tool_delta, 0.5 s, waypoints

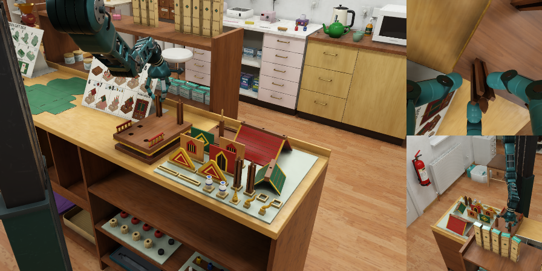R -179 612 1405, -2 100 -2, -57 -3 -82, 33, tips 0 -25 152, 22 13 152, -21 12 152. Base. Camera 1627, 1 50 87, 100 -2 0

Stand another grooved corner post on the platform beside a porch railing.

R574486448499499520499t500501500i500500500m500500500 B500500500
